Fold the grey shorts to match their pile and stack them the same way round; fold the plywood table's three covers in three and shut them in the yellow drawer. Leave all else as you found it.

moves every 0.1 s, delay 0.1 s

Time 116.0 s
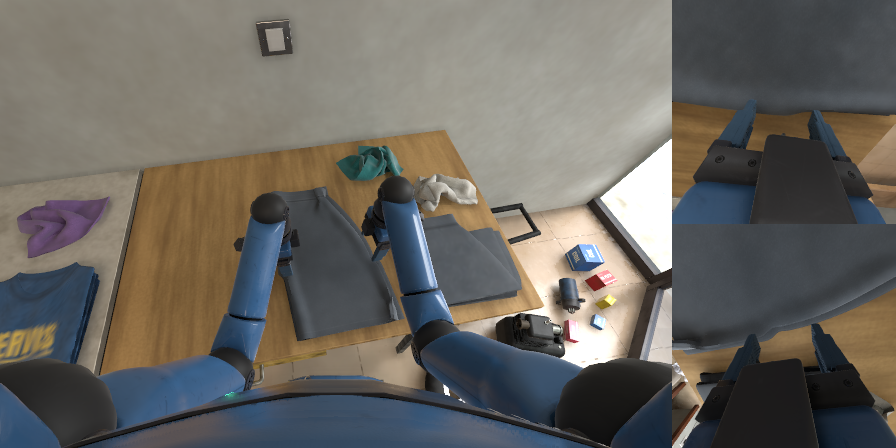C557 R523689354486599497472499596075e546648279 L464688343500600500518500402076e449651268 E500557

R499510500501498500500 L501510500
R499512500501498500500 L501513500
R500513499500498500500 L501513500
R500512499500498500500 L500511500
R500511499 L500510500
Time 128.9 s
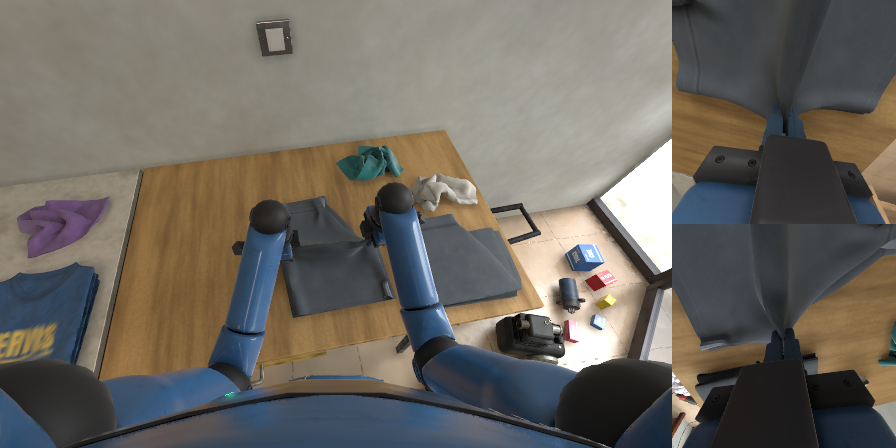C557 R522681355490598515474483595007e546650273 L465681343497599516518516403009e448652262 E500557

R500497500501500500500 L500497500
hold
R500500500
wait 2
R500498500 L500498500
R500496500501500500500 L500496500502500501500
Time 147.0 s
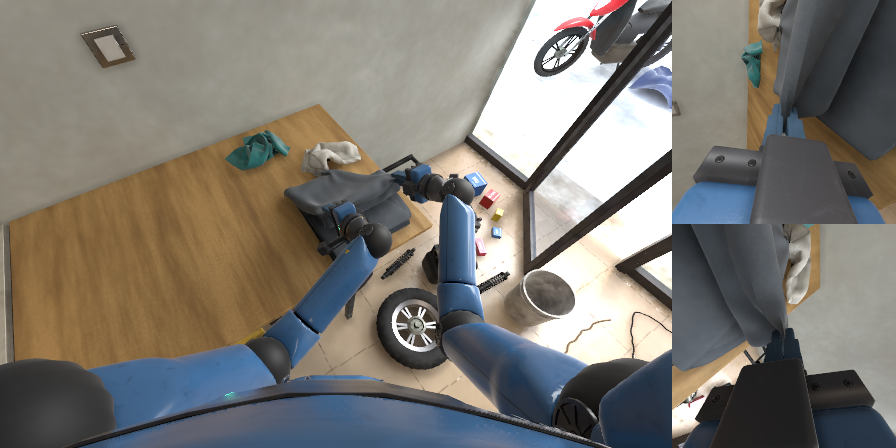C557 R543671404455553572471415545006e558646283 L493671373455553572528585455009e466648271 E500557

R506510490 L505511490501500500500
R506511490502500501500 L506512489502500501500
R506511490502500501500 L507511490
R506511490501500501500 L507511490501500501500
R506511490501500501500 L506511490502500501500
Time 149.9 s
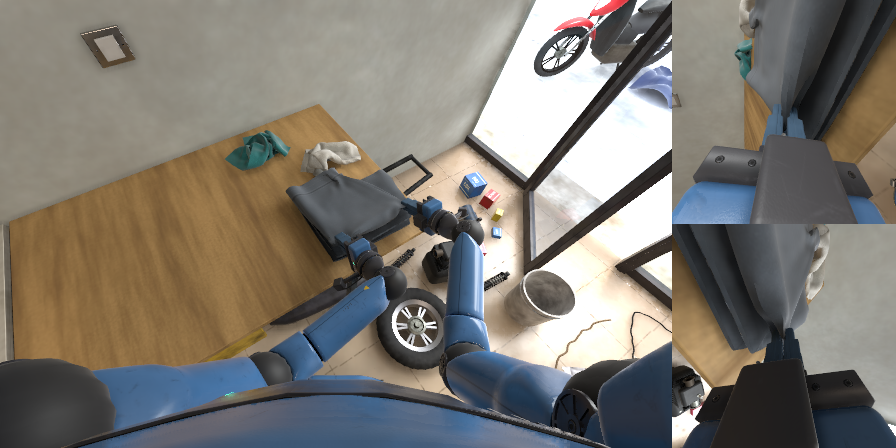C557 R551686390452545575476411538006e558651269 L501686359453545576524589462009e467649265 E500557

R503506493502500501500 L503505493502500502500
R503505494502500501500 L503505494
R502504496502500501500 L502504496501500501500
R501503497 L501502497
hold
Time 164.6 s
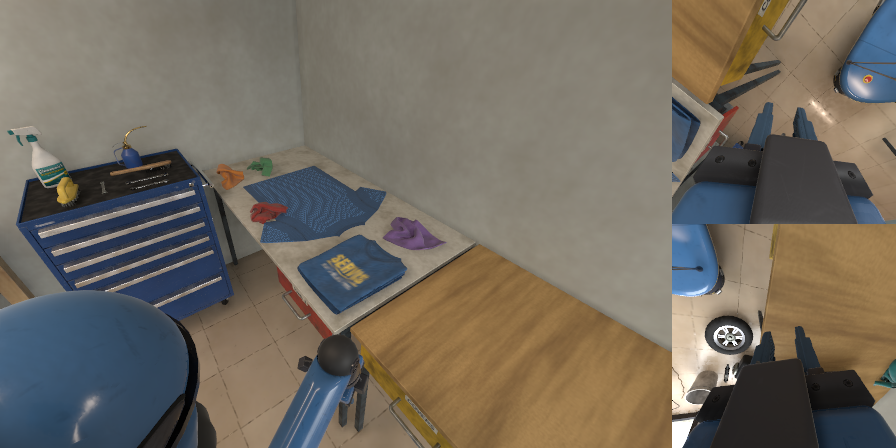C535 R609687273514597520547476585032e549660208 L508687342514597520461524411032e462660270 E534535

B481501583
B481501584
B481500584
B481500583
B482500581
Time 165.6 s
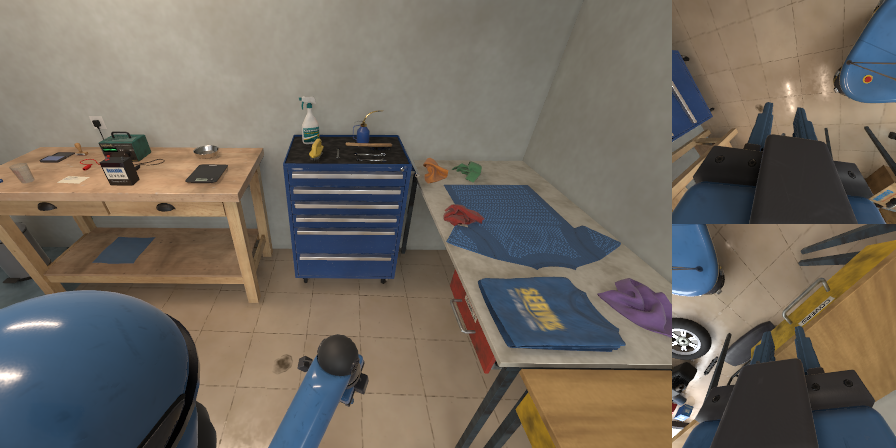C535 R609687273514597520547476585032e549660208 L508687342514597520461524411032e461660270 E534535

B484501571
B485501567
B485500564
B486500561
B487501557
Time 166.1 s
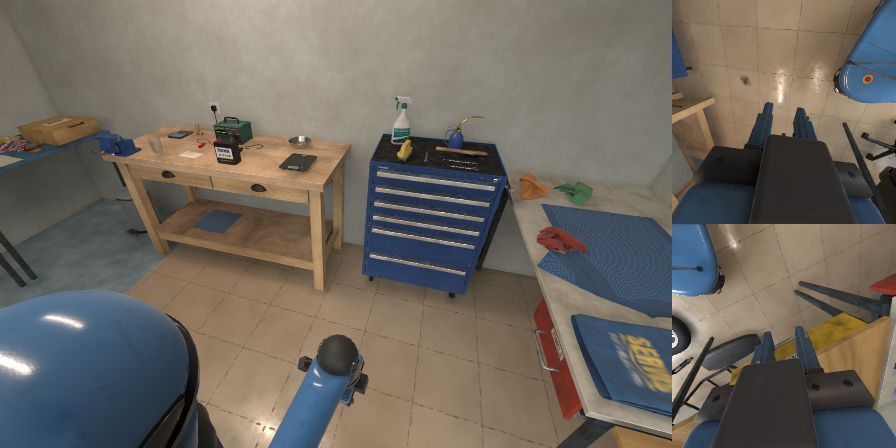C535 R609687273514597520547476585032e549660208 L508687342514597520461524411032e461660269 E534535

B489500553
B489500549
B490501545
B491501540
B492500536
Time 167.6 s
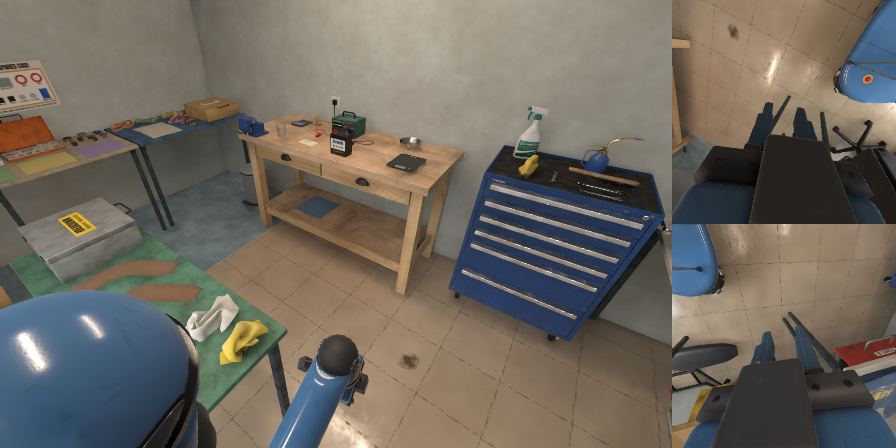C535 R609687273514597520547476585032e549660209 L508687342514597520461524411032e459660268 E534535

E527494
E559486
E592479
E616473
E625471
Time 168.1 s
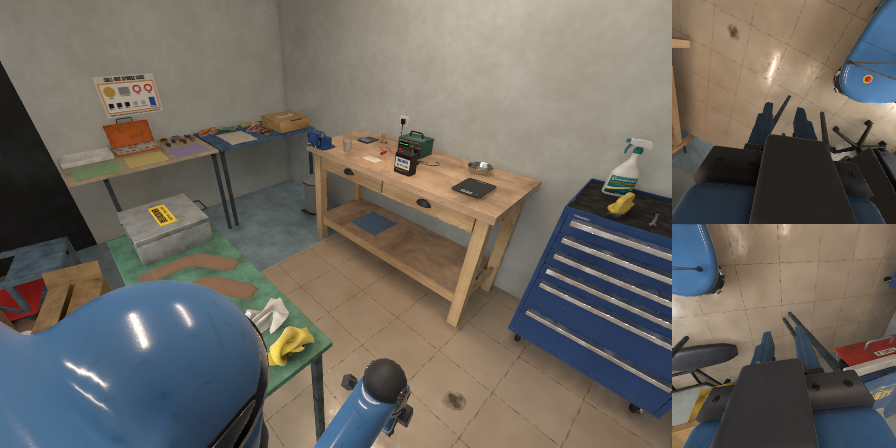C531 R616688241519597515569476569032e541662195 L538688335519597516438524425032e471662277 E550532

E619472
E598477
E564485
hold
hold
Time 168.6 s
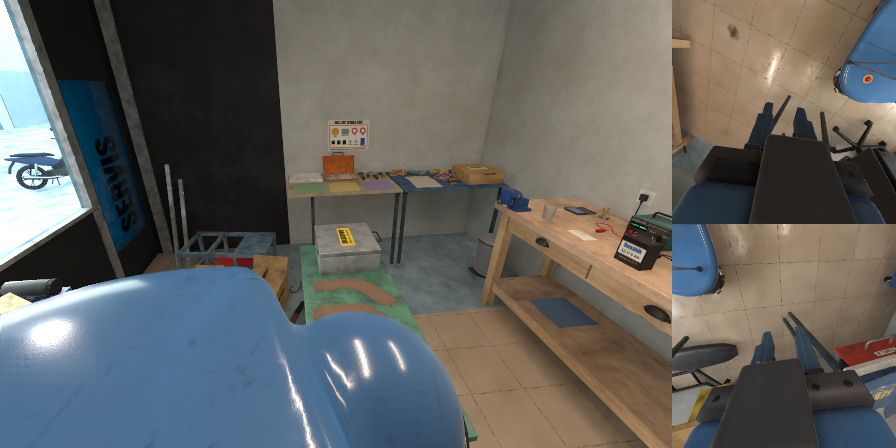C524 R605691177524597503594476523032e517664178 L587691298524597504408524468032e500664284 E582524

hold
hold
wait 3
E493501
E477504
E453509
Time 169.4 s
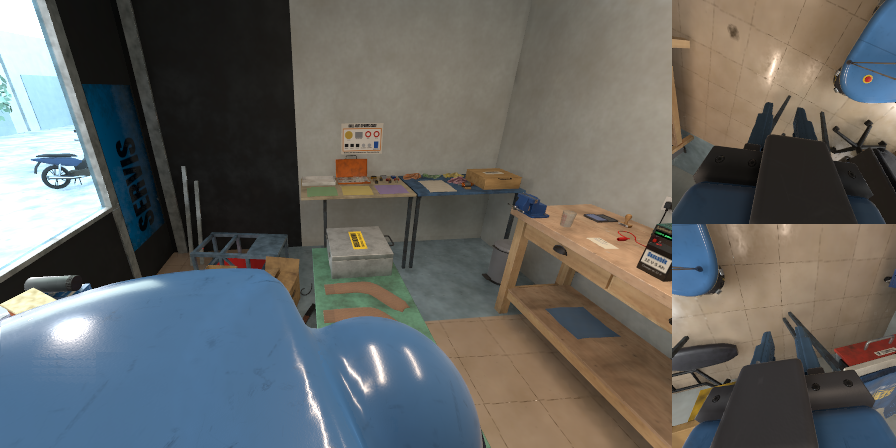C524 R604691175524597503595476521032e516664177 L588691297524597503408524470032e501664284 E583524

E426515
E400520
E377524
E358527
E344530
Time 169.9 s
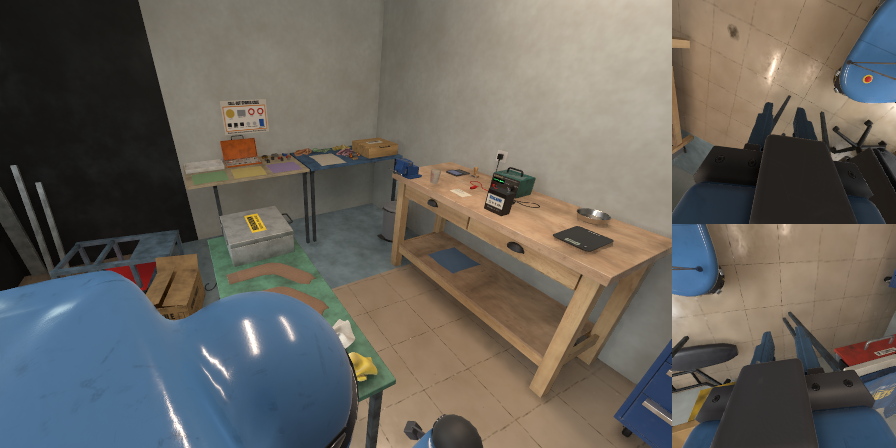C528 R617689223521597512578476558032e536663189 L552689328521597513428524435032e478663280 E559529

E334533
E330534
E331533
E336532
E348530
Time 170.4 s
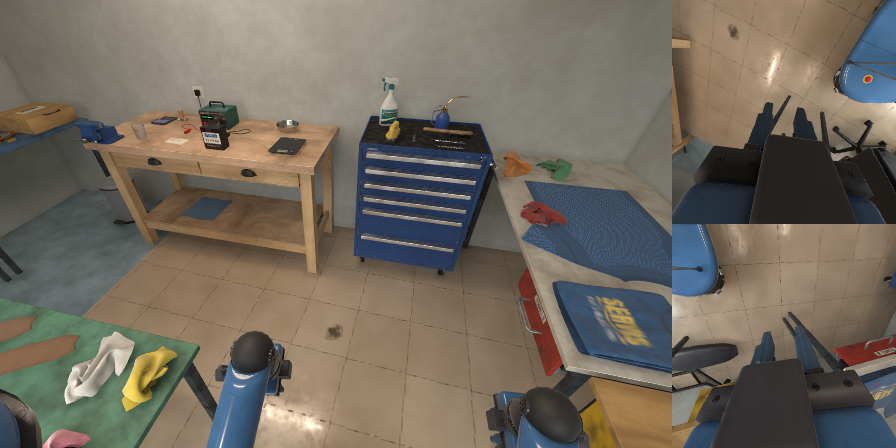C539 R576686320503597524502476597032e553659235 L454686334503597524507524403032e446659246 E507539

E364527
E384523
E408518
E435512
E462507
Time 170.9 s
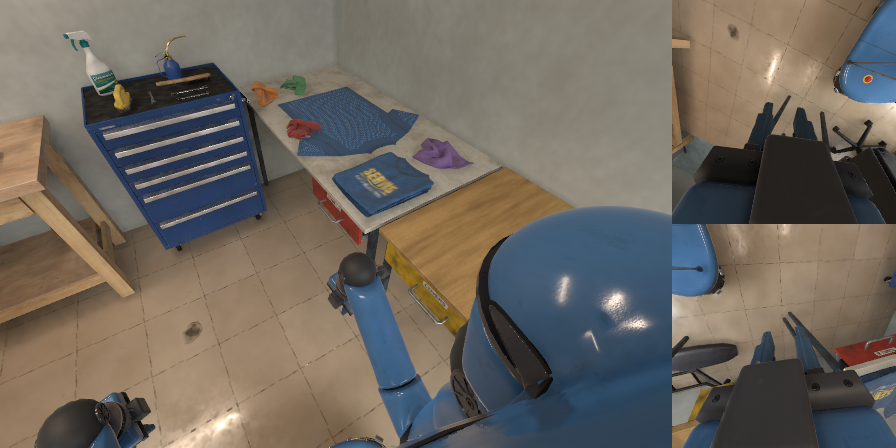C547 R491683351485597519434476571032e534656274 L395683275485597519573524436032e450656207 E462548

hold
hold
hold
hold
hold
hold
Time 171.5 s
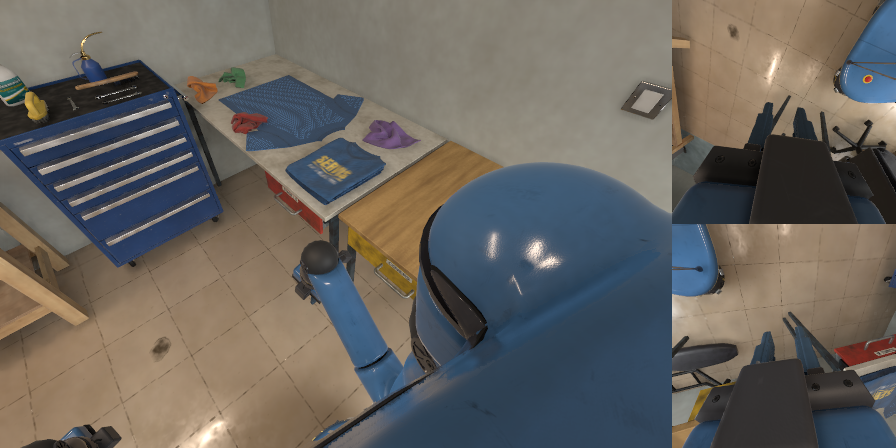C548 R480683350484597518427476564032e530656277 L391683266483597518578524443032e453656203 E457549

R501500500500501500500
R502501501501502500500
R504502502502503500500
R505503502503504500500
R507504502504505500500
R508505503504507500500
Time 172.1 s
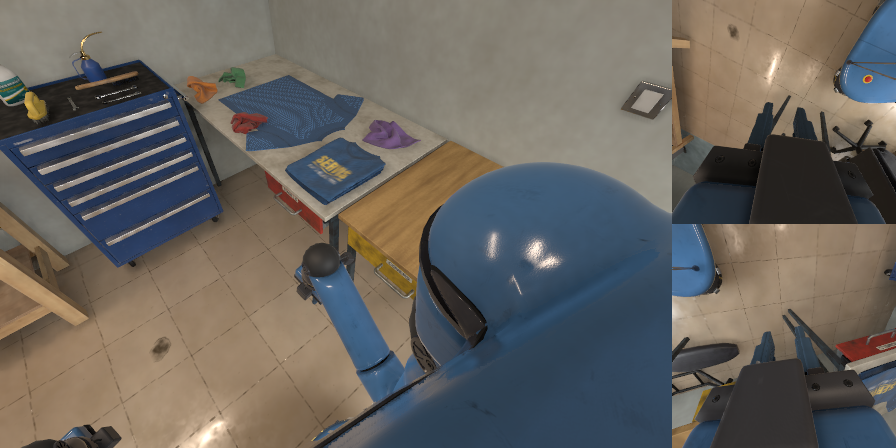C548 R482684350485597521430474567032e531656275 L391683266483597518578524443032e453656202 E457549

R510506504505508500500
R511507505506509500503
R512507505506511500500
R514508505507512500500
R515509506508512500500
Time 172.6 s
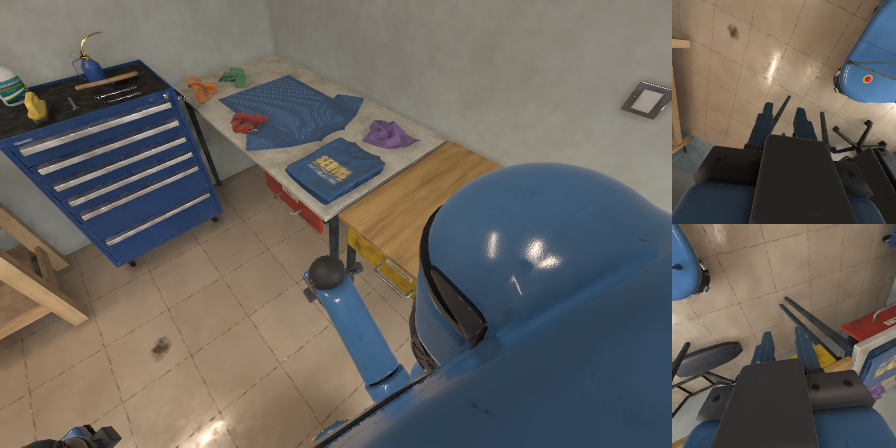C548 R488687353489594533442467575032e535655269 L391683266483597518578524443032e453656203 E457549

R515509507508512500500
R516510507508514500500
R517511507509514500500
R518511507509514500500
R518511507509515500500
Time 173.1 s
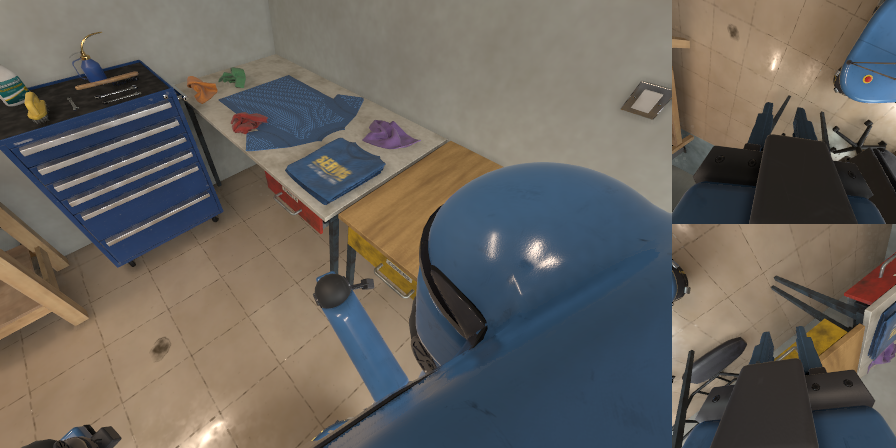C548 R497694357500587550464453581035e541654261 L391683266483597518578524443032e453656203 E457549

R518511507510516500500
R519512507510516500500
R519512508509516500500
R518511508509516500503
R518511508510516500500
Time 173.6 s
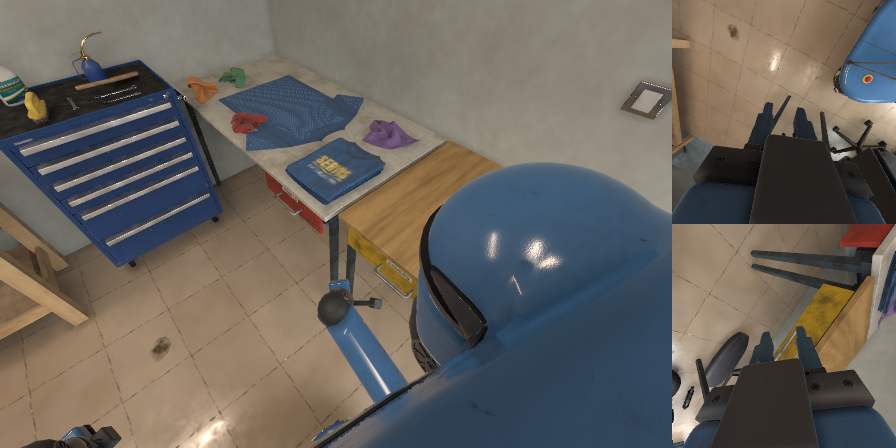C548 R508700361518577562490439579035e543653259 L391683266483597518578524443032e453656203 E457549

R519511508510515500500
R518511508510515500500
R518511507509516500500
R518511507509515500500
R517510507509514500500
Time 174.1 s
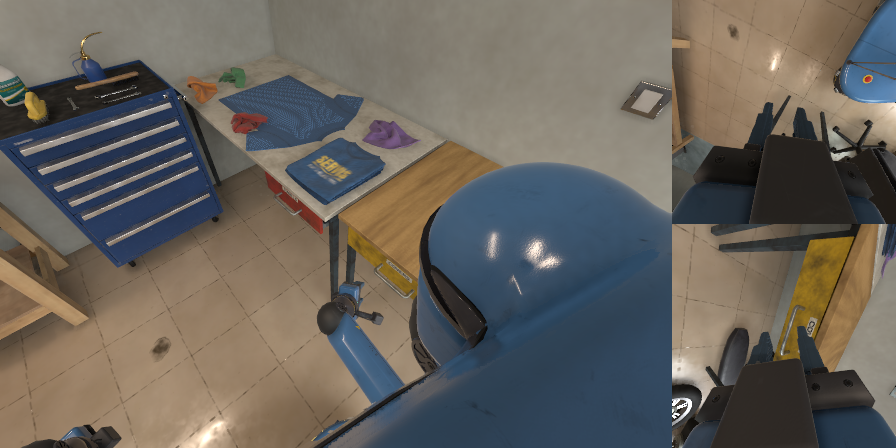C548 R518707366537565567512425566038e541654262 L391683266483597518578524443032e453656203 E457549

R516510507508514500500
R516510506507514500500
R515509506507512500500
R514508505507511500500
R512507505506511500500
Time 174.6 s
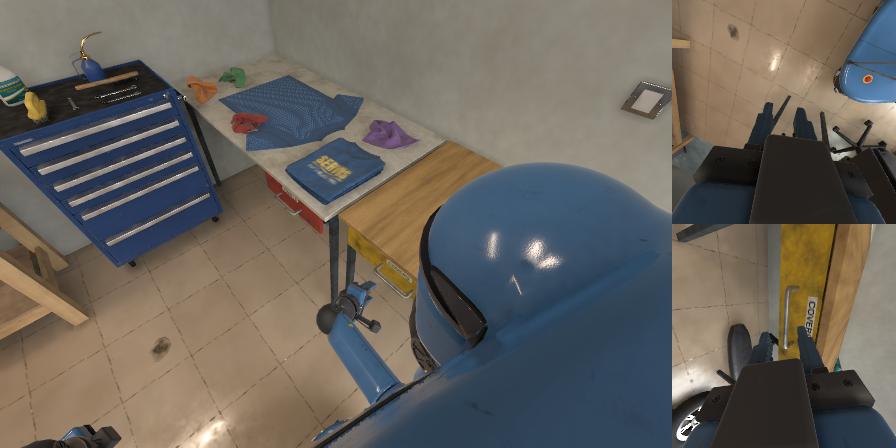C548 R527712370554555564526417548038e536655268 L391683266483597518578524443032e453656203 E457549

R511507504506510500500
R510506504505509500500
R509505504504507500500
R507505503504506500500
R505504502503505500503
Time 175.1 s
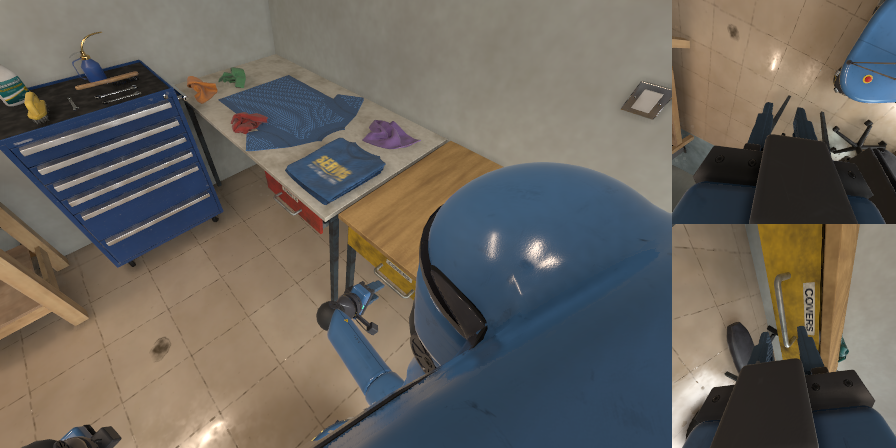C548 R533716372564549560533413536038e533656273 L391683265483597518578524443032e453656202 E457549

R504502501501503500500
R503501501501502500500
hold
hold
hold
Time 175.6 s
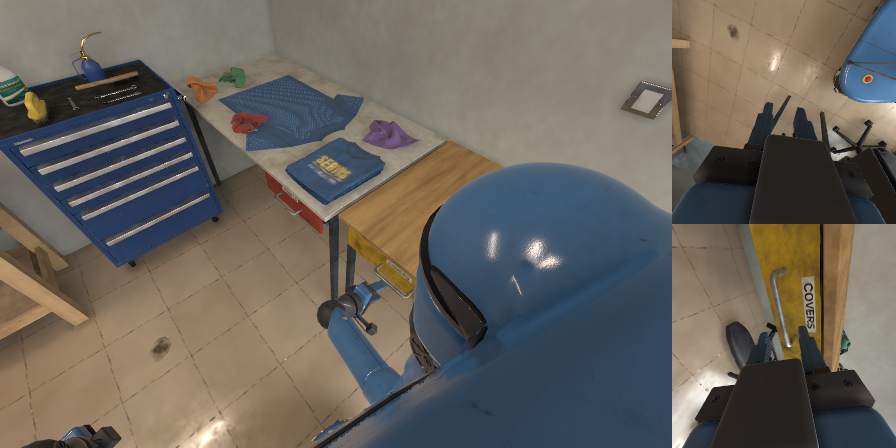C548 R534717373567547558535412531041e531656276 L391683266483597518578524443032e453656203 E457549

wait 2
R502501501
R504503503500500500497
R507505506
R510507509
R513509511
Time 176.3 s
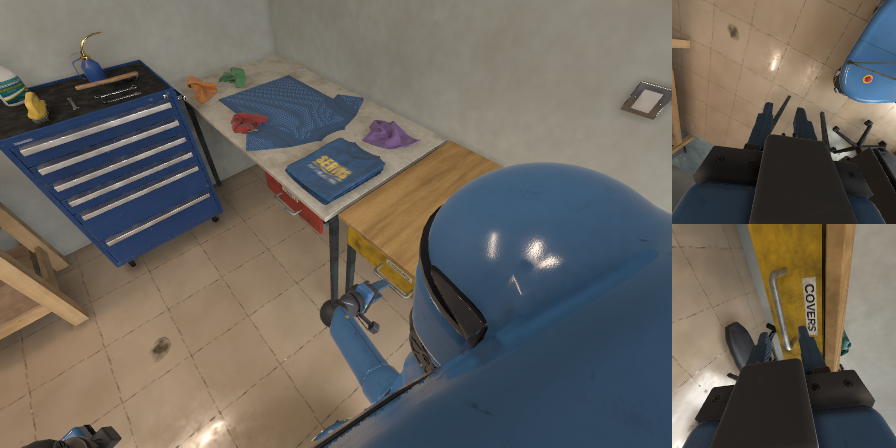C548 R537719375567547558535411531038e530656277 L391683266483597518578524443032e453656203 E457549

R514509512
R514509512
R514510511500500501497
R513508511
R511507509500500500500
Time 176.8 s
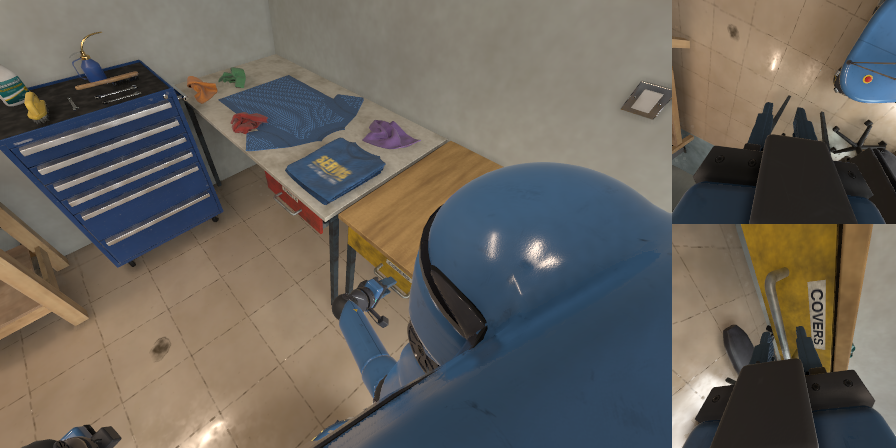C548 R545725382567547558536412531035e528656283 L391683266483597518578524443032e453656203 E457549

R508505507
R505503504
R502502501
hold
hold
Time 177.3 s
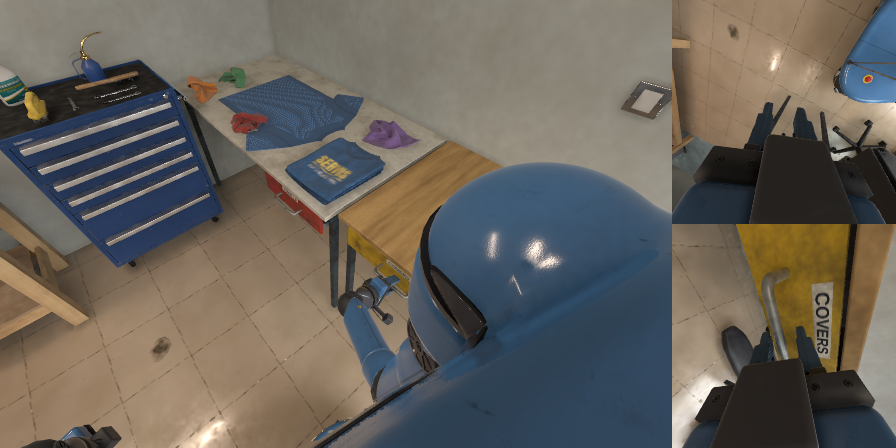C548 R548727384567547558536412530035e527656286 L391683266483597518578524443032e453656203 E457549

R500499500500500500488
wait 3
R500500500
hold
hold
R500500500500500500489
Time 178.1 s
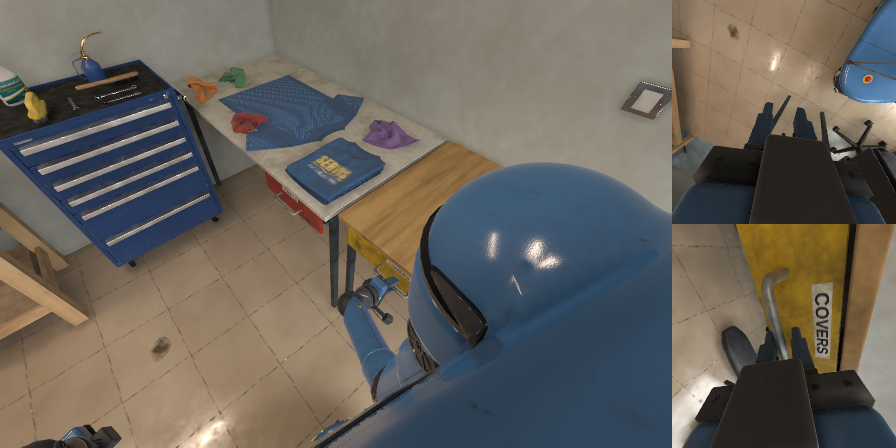C548 R548727384567547558536412531023e527656286 L391683266483597518578524443032e453656203 E457549

hold
R501497501500500500487
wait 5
R501497501
hold
hold
R500497500
R499497499
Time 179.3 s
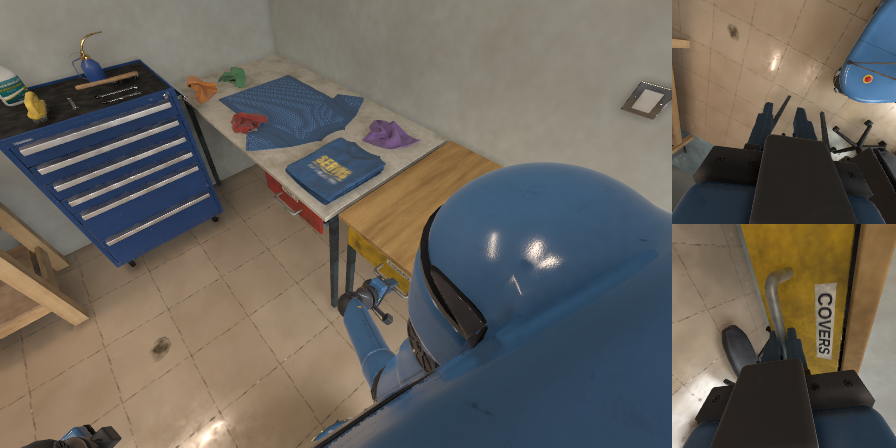C548 R548727384567547557535412532012e527656285 L391683265483597518578524443032e453656202 E457549

R496497497
R493497494
R491497491
R489497490
R488497488
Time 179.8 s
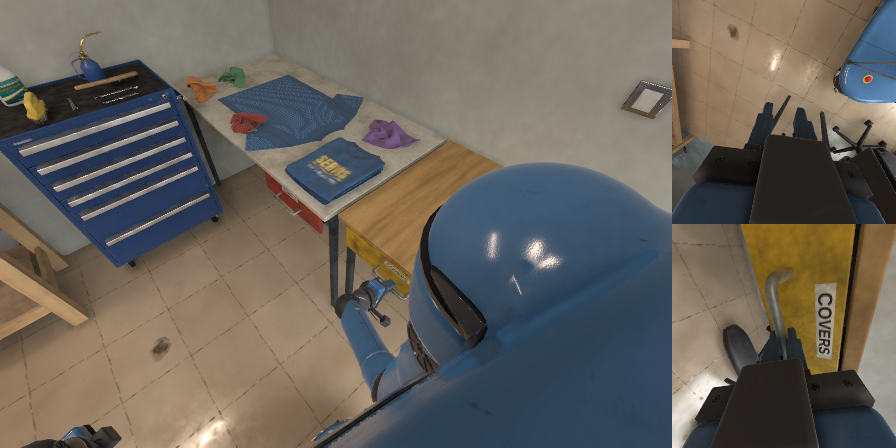C548 R545727381567547557535412532012e527656284 L391683265483597517578524443032e453656202 E457549

R486497487
R485497486
R484497486
R483498485
R482498484
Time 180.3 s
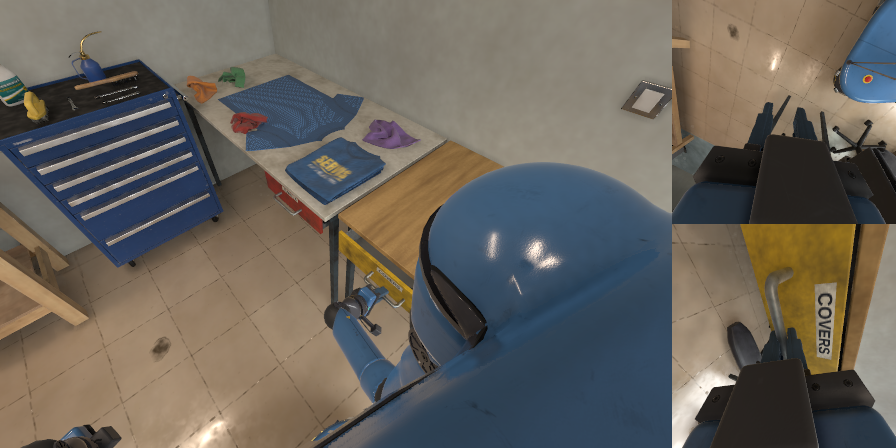C548 R538727374567547557535412532012e528656280 L391683265483597517578524443032e453656202 E457549

R481498483
R481498483
R481498483
R480498482
R480498482
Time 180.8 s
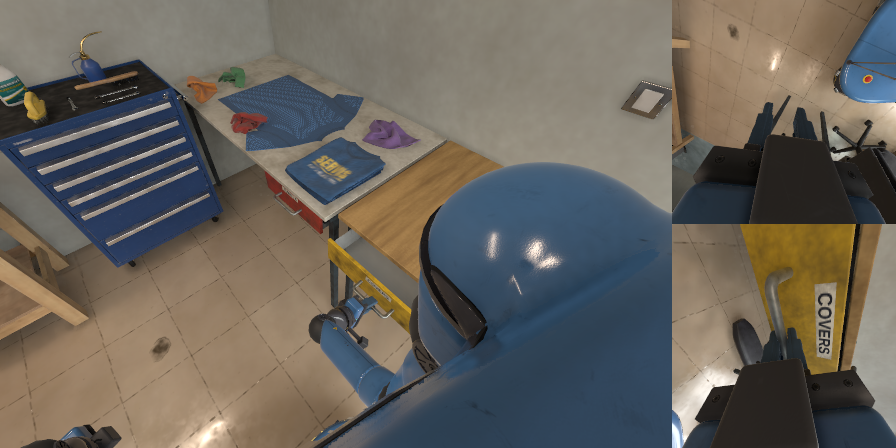C548 R527727365567547557535412532012e529656278 L391683265483597517578524443032e453656202 E457549

R480498482501499501500
R481499482
R481499483
R482499483
R482499484
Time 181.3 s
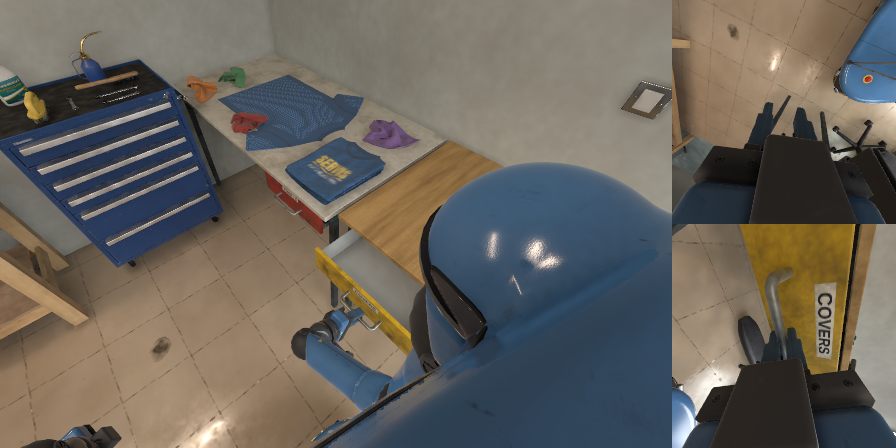C548 R517727356567547557535412532012e529656279 L391683265483597517578524443032e453656202 E457549

R483499485
R484499485
R485499486501499501500
R486499487
R488499489
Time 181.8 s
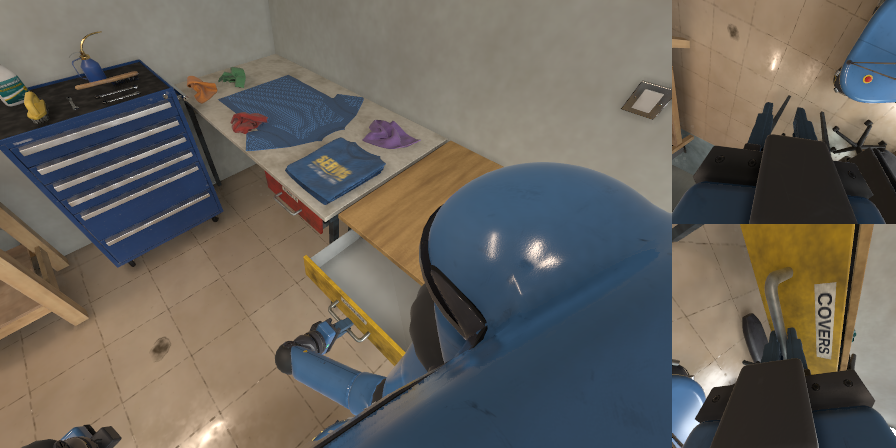C548 R508727347567547558535412531012e526656280 L391683265483597517578524443032e453656202 E457549

R490499490
R491499491
R493499493
R495499495
R497499497
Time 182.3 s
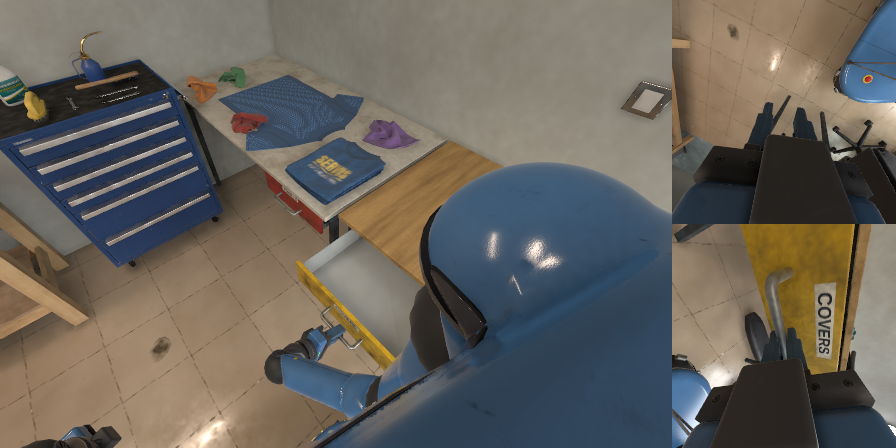C548 R502727342567547558535412531012e524656281 L391683265483597518578524443032e453656202 E457549

hold
hold
R499499499501499501514
R499499499501499501516 L500499500501499500503
L500499500501497500500
R500500499501500501524 L501499499501497499500
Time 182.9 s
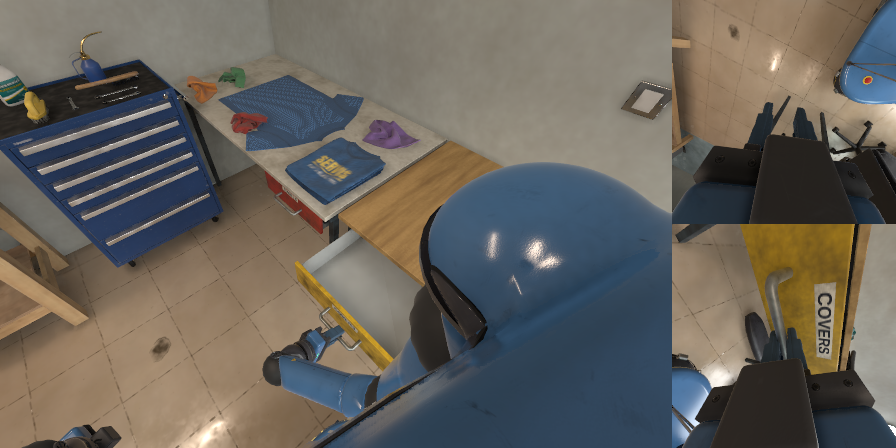C548 R502727342567547558534412531012e524656281 L391683266483597518580524445032e453656202 E457549

L501498500502496499500
R499499499 L501498500502495499504
R499499499 L501498501502494499500
R498498498 L501497501503493499500
R495497495 L501497501503492499500
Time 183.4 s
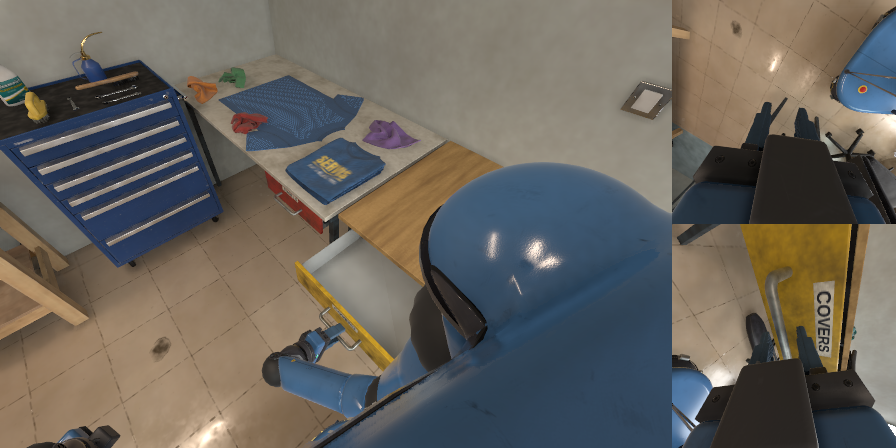C548 R501727341566547558535412531036e524656281 L392682266483596520585525454036e454656202 E457549

R493495492 L502497501503491498500
R490493490 L502496501503491498500
R488492489 L501496501504491498503
R487490489 L502497501504490498500
R487489491499500500500 L502496501504489498500
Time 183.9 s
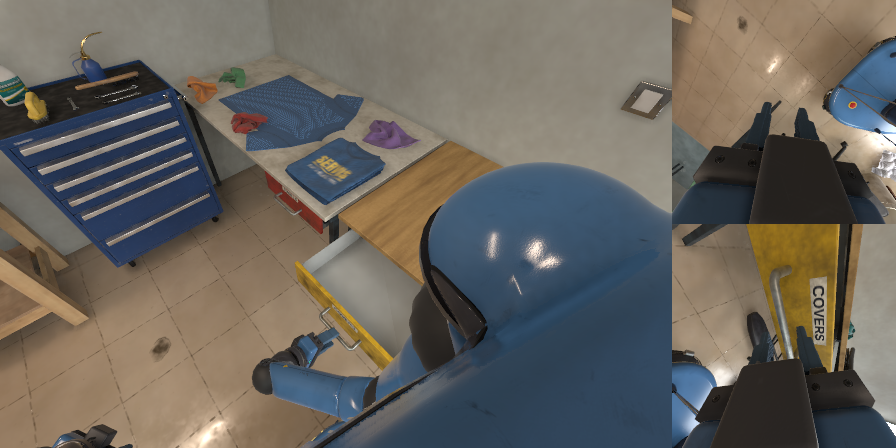C548 R495723336566547559535412531036e523656281 L393680267482596524593524472036e455656201 E457549

R488488494499500501500 L502495501504489498500
R488486495499500503500 L501496501504488498505
R488482496498500505500 L501496502505488498500
R488480498497500507500 L502495502505488498500
R488479499497500509500 L503495501504488498500
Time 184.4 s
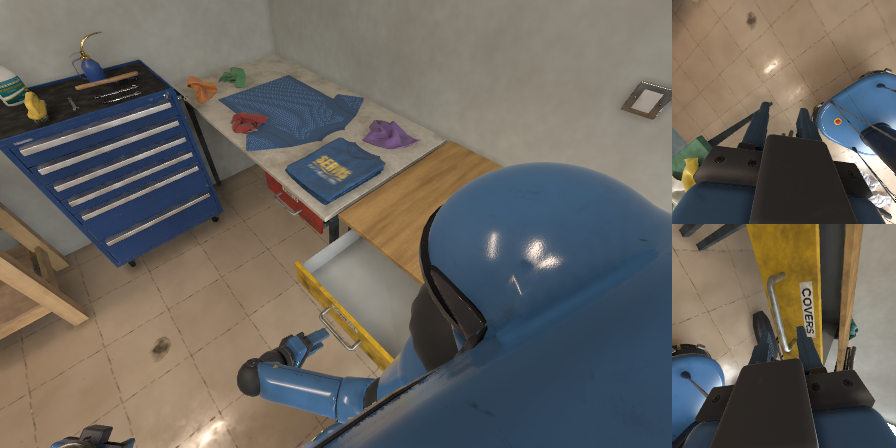C548 R489715333563552557540415533036e523656280 L393678267480594527597522494041e456656200 E457549

R488477499496499510500 L502496501504488498500
R488475500495499512500 L502496501505488498500
R489475500495500513500 L502496502505488498500
R489476501496500513500 L502495502505488498503
R489477501496499512500 L502495501505488498500
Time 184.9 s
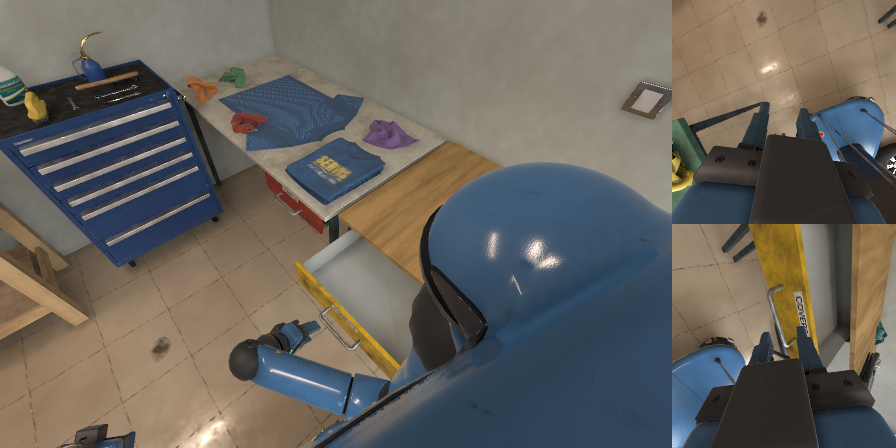C548 R482702333548570552558429541036e529656279 L395676268477592531597518519041e457656198 E457549

R489478501496499512500 L502496501504488498500
R490480500496499512503 L502496502504488498500
R491482501496498511500 L502496502505489498500
R492482501496498512504 L502496501504489498500
R491481501496497513500 L501496501504490498500
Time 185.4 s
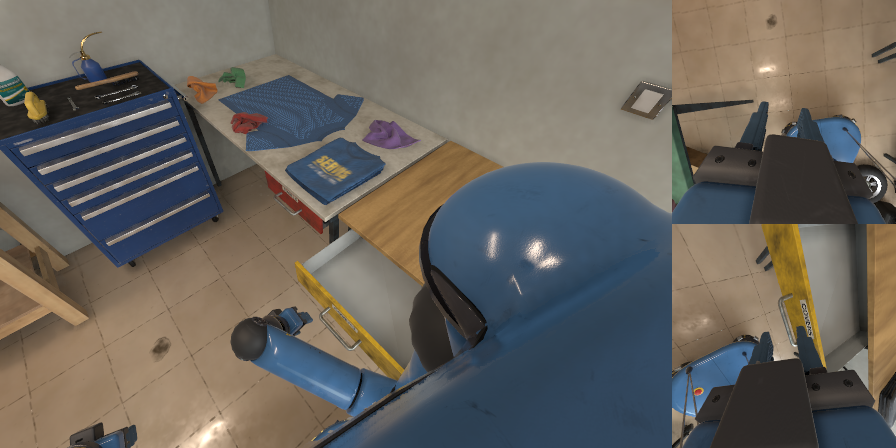C548 R476690333529583547571448548036e532656278 L396673269473591533590511542044e459655196 E457549

R490481501496496514500 L501496501504490498503
R491482501496495515500 L501497501504491498500
R491482502497494515504 L502497502503491498500
R491482502497494515500 L502497501503492499500
R492483502497494515500 L501497501503493499500
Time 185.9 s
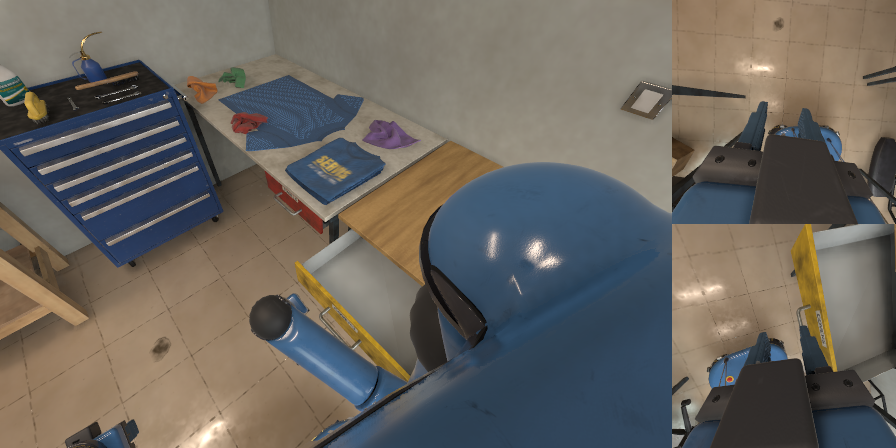C548 R470679334497591541577476559044e537656274 L397671270470589534580504560047e459655195 E457549

R493484502498494514500 L501498500502494499500
R493485501498494513504 L501498501502494499500
R494488501498495511500 L501498501502495499500
R495490501498496509500 L500498500501497499503
R497493501499497506500 L500499500501498499500
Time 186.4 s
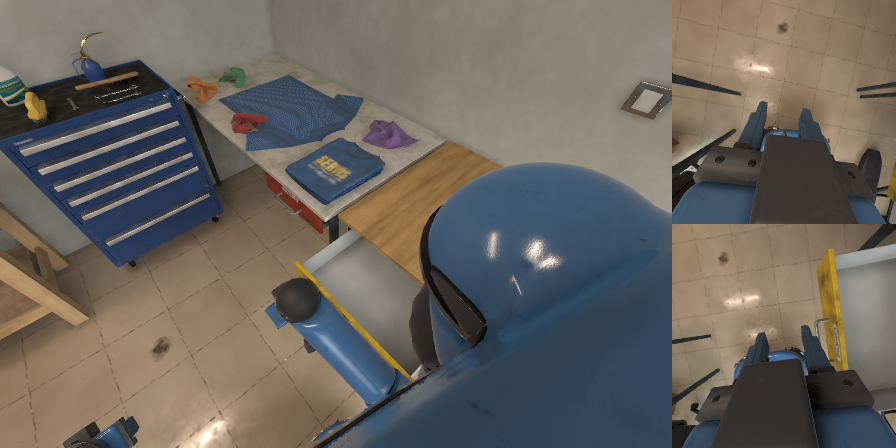C548 R467671335472589535574497567048e540655271 L397670270468588534574501567047e459655194 E457549

R498496501500498504500
R499498500 L501500500500499500500
R500499500500500500503
hold
hold
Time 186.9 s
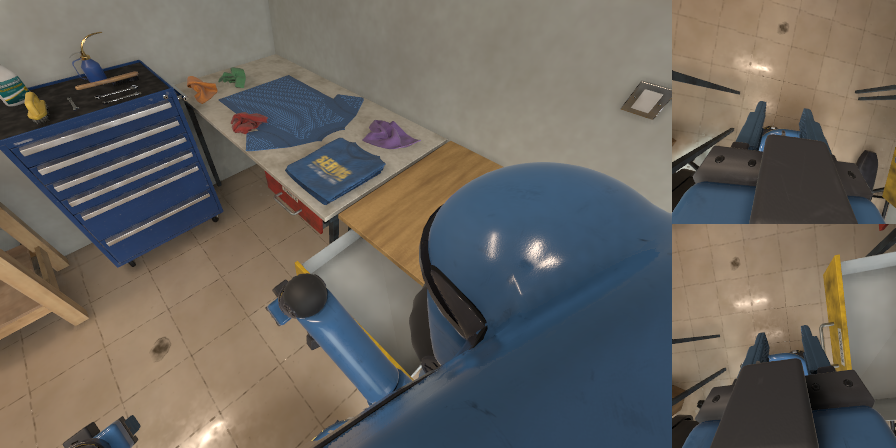C548 R466670335468588535573499569048e540655270 L397670270468588534573500569050e459655194 E457549

hold
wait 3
E502500
E518496
E548490
E581484
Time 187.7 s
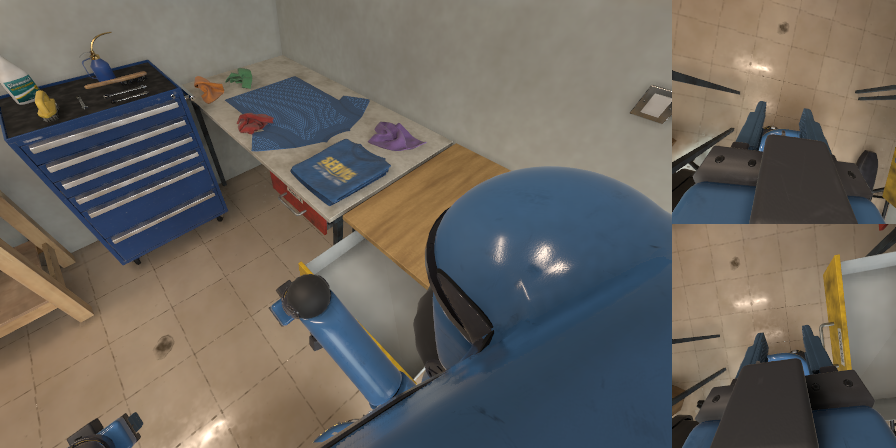C548 R471670336470588536576499565051e541655268 L399670274469588535576500566050e458655196 E459548

E607479
E619476
E613477
E590482
E555489
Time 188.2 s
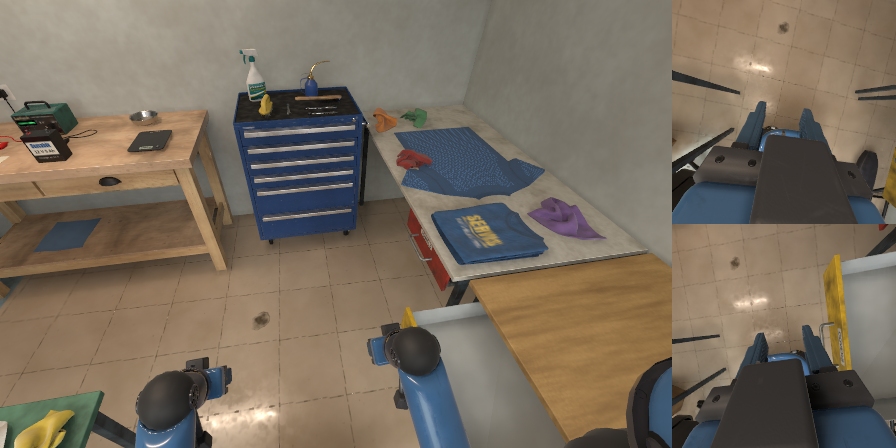C541 R531672334494588547599499514051e554657238 L437672320494588546599500514050e444657222 E492542

hold
hold
hold
hold
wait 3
B502500500
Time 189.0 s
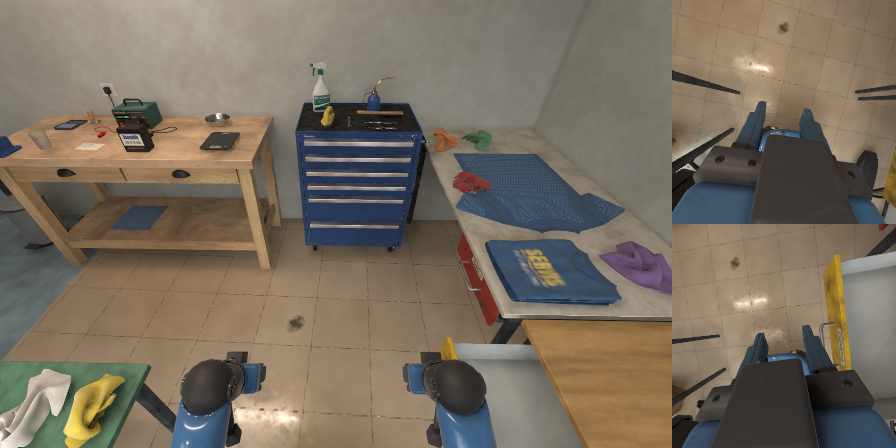C540 R545673328500588547600499500051e554658230 L450673328500588547600500500050e443658230 E500540

B505500500
B508500500
B511501500
B514501500
B517500500
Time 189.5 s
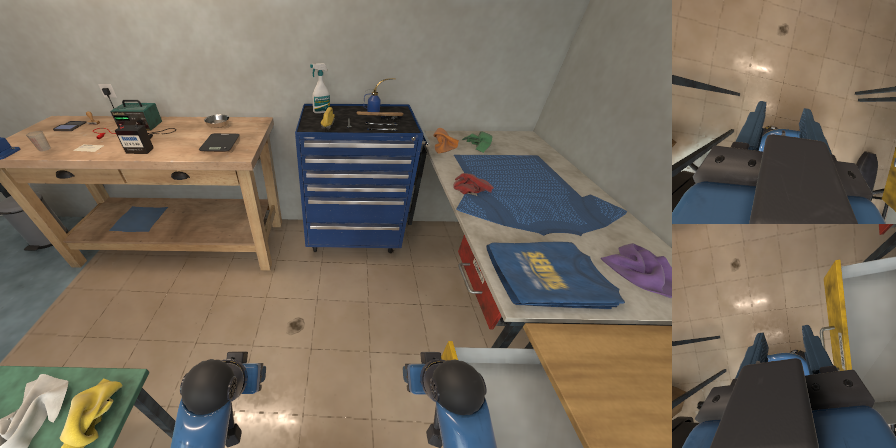C539 R545673328500588547600499500051e554658230 L450673328500588547600500500050e443658230 E500540

B520500500
B523501500
L500500501 B526501500
B529501500
B531501500
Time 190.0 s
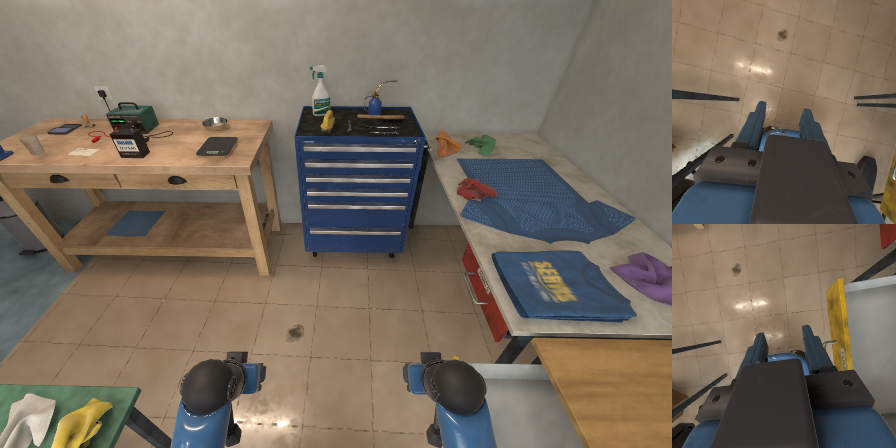C539 R545673328500588547600499500051e554658229 L450673328500588547600500500050e443658228 E500540

B533501499
B535501499
B537501500
B538501500
B540502500
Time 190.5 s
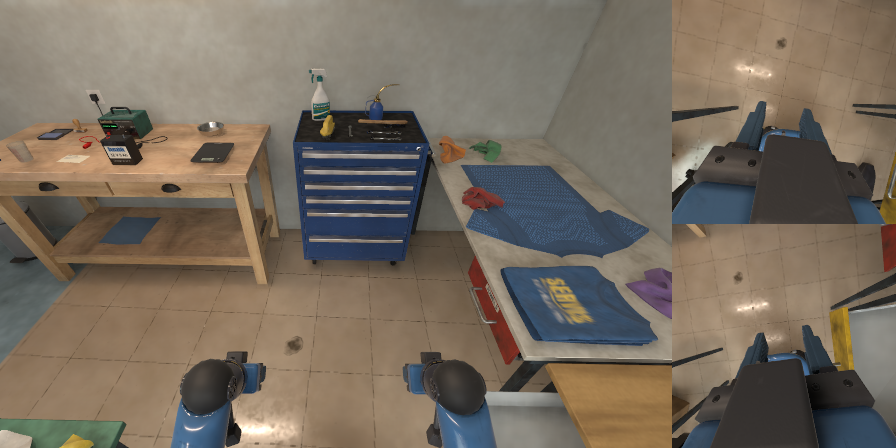C539 R545673328500588547600499500051e554658228 L450673328500588547600500500050e443658228 E500540

B542502500
B543501499
B544501499
B544502500
B544502500
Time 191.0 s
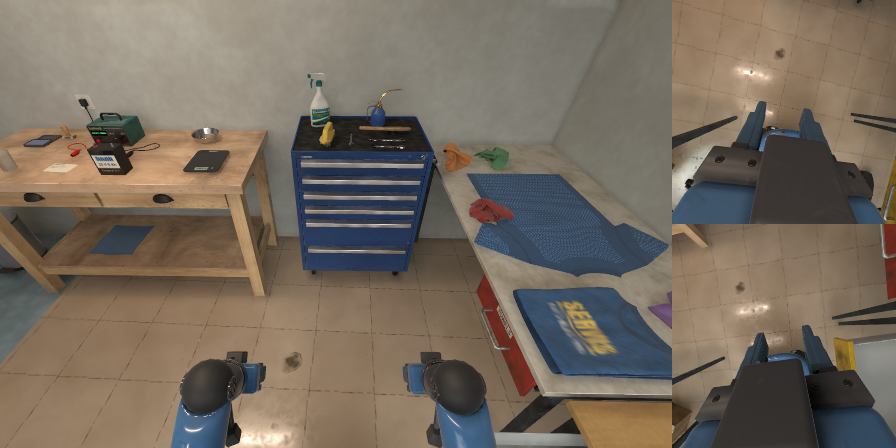C540 R545673328500588547600499500051e554658230 L450673328500588547600500500050e443658230 E500540

B544501500
B544501500
B544501499
B543501499
B543502500
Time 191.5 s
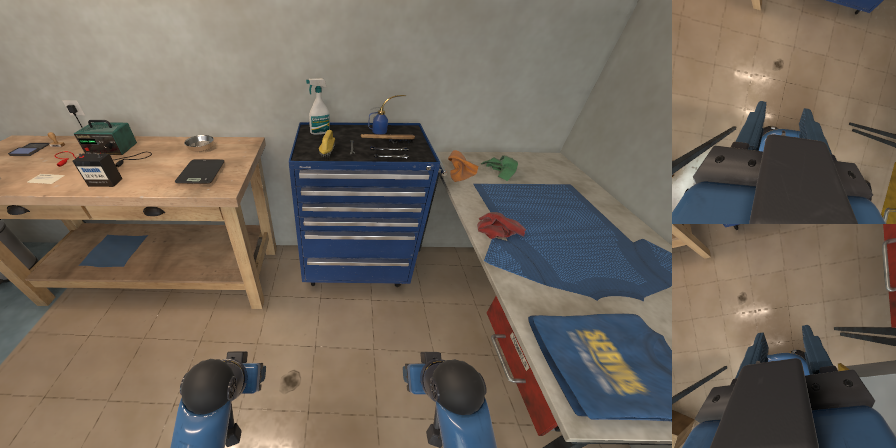C540 R545673328500588547600499500051e554658230 L450673328500588547600500500050e443658230 E500540

B542502500
B540501500
B539501500
B537501499
B535501499
